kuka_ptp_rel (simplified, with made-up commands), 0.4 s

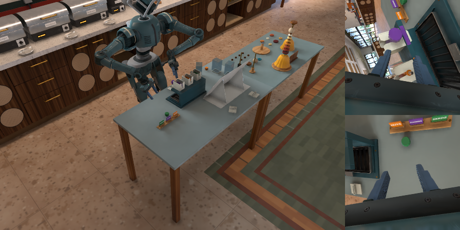R joints 90 75 -105 105 -89 49 19, 481 -330 169, 34 28 -90, 21 -95 -22, 56. L joints 80 23 -116 125 -4 -69 -14, 422 -40 182, 75 -48 -45, -12 57 -81, 48. Torso joints 443. Base. Camera 1734 -1338 1362, -55 52 -66, 70 71 -2

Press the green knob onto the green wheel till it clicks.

R: PTP_REL {A1 -12.61, A2 -5.59, A3 0.38, A4 -12.72, A5 12.82, A6 -20.49, A7 -40.48}
L: PTP_REL {A1 10.44, A2 16.63, A3 1.26, A4 5.09, A5 31.51, A6 12.42, A7 -2.50}
